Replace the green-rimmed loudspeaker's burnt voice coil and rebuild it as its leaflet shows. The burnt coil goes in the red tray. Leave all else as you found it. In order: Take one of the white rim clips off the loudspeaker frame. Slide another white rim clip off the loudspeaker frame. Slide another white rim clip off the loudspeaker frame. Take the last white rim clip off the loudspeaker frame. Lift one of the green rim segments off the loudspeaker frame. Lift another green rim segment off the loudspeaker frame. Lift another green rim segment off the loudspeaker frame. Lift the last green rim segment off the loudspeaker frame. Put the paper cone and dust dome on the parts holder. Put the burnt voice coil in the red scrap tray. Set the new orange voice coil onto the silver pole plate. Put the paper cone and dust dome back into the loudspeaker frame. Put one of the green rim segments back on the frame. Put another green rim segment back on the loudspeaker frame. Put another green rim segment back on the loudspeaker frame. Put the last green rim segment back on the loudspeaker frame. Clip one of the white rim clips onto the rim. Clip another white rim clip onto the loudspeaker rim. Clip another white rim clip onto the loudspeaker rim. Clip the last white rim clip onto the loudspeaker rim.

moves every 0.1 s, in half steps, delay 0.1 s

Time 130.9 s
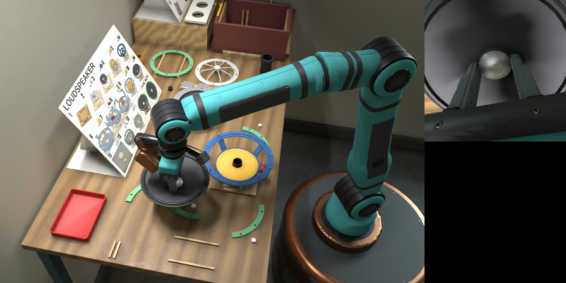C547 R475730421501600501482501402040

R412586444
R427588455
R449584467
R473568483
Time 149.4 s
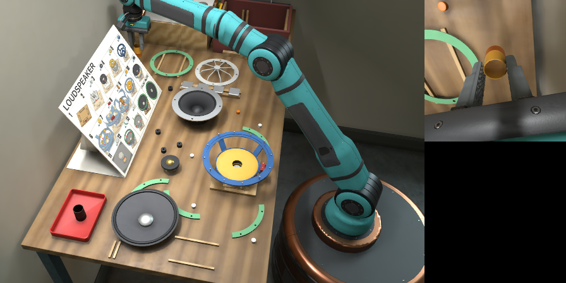C547 R433729592500600500402500518028

R509364484
R527378460500500500500
R544408433497500496500
R557444413
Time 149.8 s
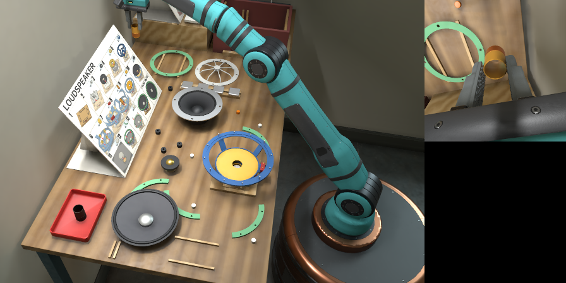C547 R434708589499600501402498518028

R566474402
R572494391
R576500384
R578502379
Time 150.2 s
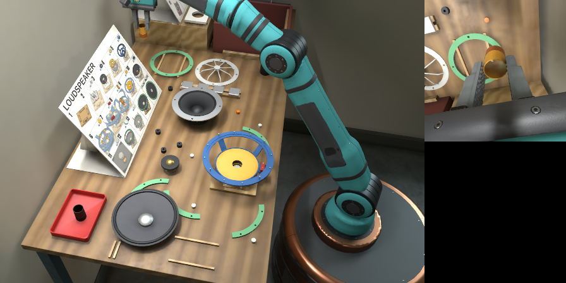C547 R445703573500600500402500518028

R580502380
R581504378
R580504380
R579504377
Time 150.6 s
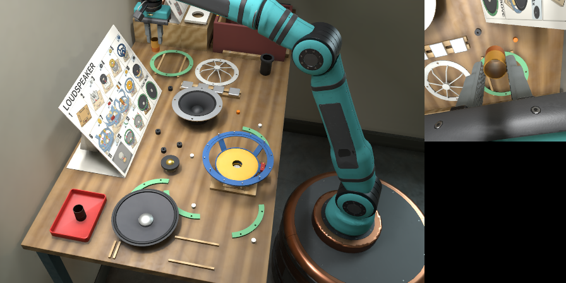C547 R458705553500600500402500518028

R578504379
R579504377
R580504380
R581504378
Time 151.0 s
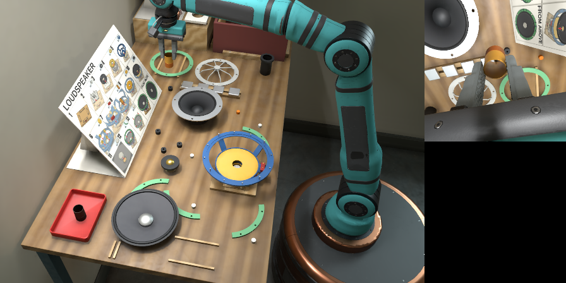C547 R471706533500600500402500518028

R580504380
R580504380
R578504379
R578504379
